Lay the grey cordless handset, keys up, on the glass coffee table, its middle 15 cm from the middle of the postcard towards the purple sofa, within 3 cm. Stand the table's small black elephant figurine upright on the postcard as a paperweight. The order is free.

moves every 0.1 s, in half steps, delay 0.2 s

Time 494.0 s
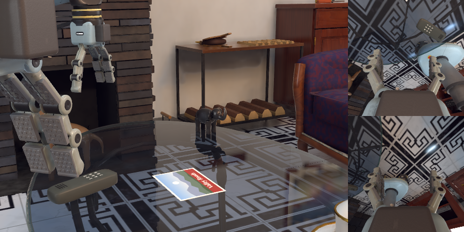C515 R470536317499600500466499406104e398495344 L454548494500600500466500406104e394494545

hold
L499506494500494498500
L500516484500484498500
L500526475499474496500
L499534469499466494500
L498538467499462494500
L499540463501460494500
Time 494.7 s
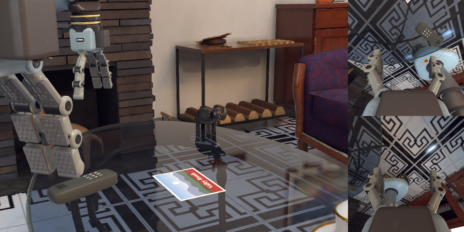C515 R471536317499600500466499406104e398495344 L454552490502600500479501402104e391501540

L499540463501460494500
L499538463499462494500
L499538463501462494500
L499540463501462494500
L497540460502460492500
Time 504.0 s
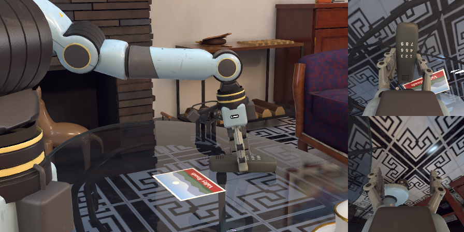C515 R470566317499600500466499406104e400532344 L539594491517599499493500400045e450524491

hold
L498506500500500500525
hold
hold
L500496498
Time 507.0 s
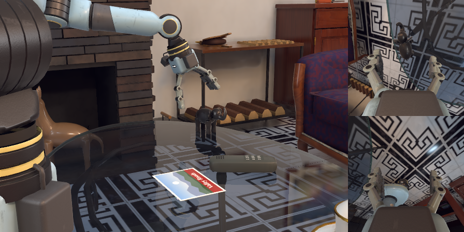C515 R470566317499600500466499406104e400532344 L518570568538592505423535447104e420503549

L505514503500490500478
L509528506500482500500
L513538505500478500500
L513536505500478500500
L515538506500486500500
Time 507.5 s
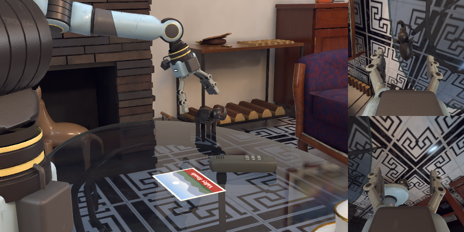C515 R471566317499600500466499406104e400532344 L520575569537593508428534439083e423508545

L515538506500494500500
L516534504
L512526501
hold
L502504500
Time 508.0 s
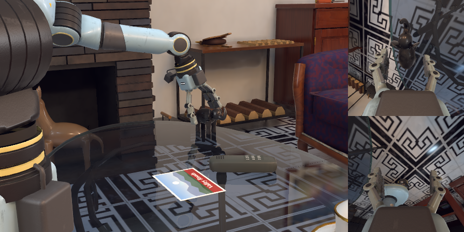C515 R471566317499600500466499406104e400532344 L523584571536593510432533435082e429514537

hold
L500498500500498498460
L498498500500500500460
L498498500500500500460
L500500500500500500460
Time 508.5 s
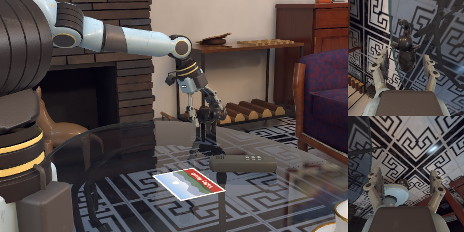C515 R470566317499600500466499406104e400532344 L524585571536593511433534435072e431515536

L500498500500500500460
L500498500500500500460
L500498500500500500490
L500498500500500500490
L500496500500500500490
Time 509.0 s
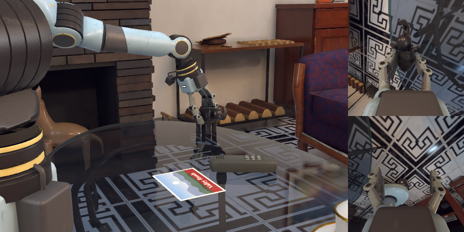C515 R471566317499600500466499406104e400532344 L524585571536593511432534435040e431515535

L498486500
L498472501
L498460501
L498458500500500500500
L500472500
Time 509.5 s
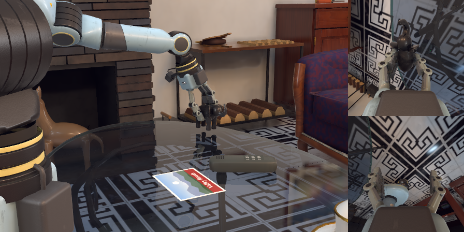C515 R471566317499600500466499406104e400532344 L523581571536593511433534435040e429513538

hold
L500498500
hold
L497496495
L495496470500502500500
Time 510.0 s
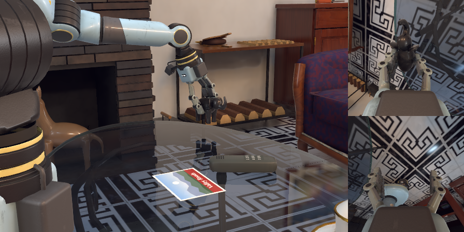C515 R471566317499600500466499406104e400532344 L524577571536593511432534435040e428512540

L488494439501504502500
L482492413501504504500
L478492398499504504500
L476492389499506504500
L474490387499506504500
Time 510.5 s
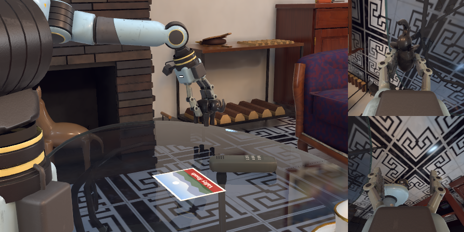C515 R471566317499600500466499406104e400532344 L521576554535593511430534437040e422513543

L475488385499506504500
L475490385498506501500
L475492385498506501500
L475492385498506500500
L475490385498506500500
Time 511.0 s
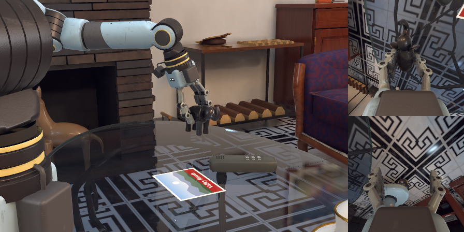C515 R471566317499600500466499406104e400532344 L514574524533594509426532441040e418520539

L475494385498506500500
L479498386499506498500
L483504387499504498500
L485510395499504498500
L489514404499504498500
